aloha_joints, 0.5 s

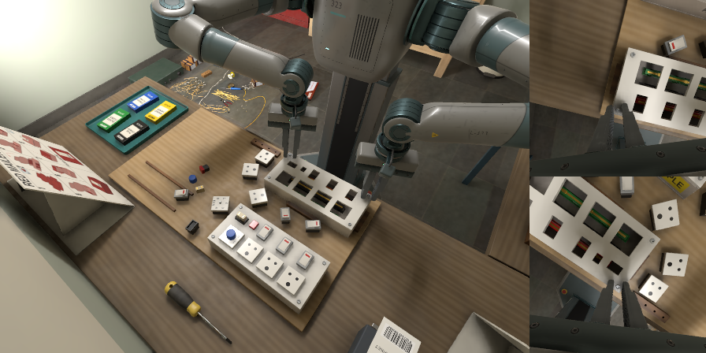R joints 95 15 -102 121 -92 79 79, 435 7 75, 0 -1 -100, 45 -89 1, 16. L joints 105 55 -117 135 86 -73 -79, 437 265 75, 0 -1 -100, 38 -92 1, 16. Torso joints 710. Base. Camera 950 320 727, -48 -39 -79, -60 80 -3
[1.838, 0.960, -2.041, 2.352, 1.499, -1.282, -1.380, 0.13, 1.657, 0.258, -1.783, 2.118, -1.598, 1.373, 1.384, 0.13, 0.710, 0.000, 0.000, 0.000]

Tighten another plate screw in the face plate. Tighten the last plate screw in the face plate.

[1.819, 0.964, -2.018, 2.355, 1.490, -1.298, -0.118, 0.13, 1.673, 0.259, -1.799, 2.124, -1.598, 1.350, 0.130, 0.13, 0.710, 0.000, 0.000, 0.000]
